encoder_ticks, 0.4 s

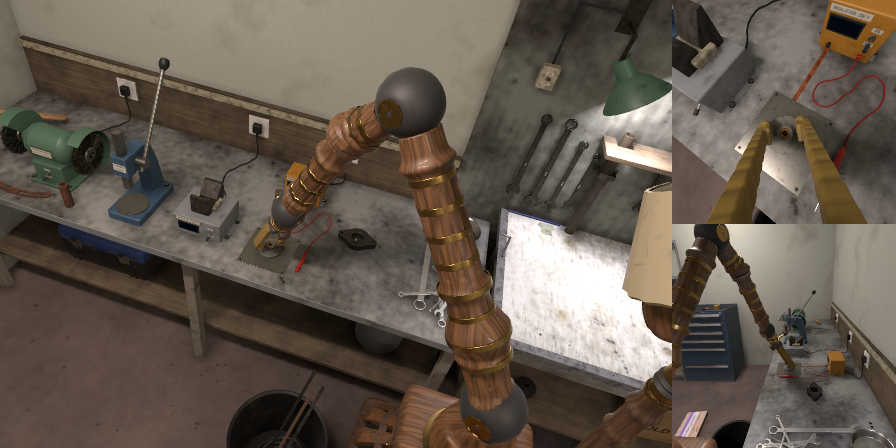R joints 27 31 122 -93 12 115, 736 -431 40, 31 -38 -87, -78 -63 0, 49. Camera 329 622 1227, 13 -71 -69, -95 -29 12
2350,2403,3441,986,2181,3355,49

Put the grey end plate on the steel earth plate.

2346,2378,3452,1059,2183,3285,84
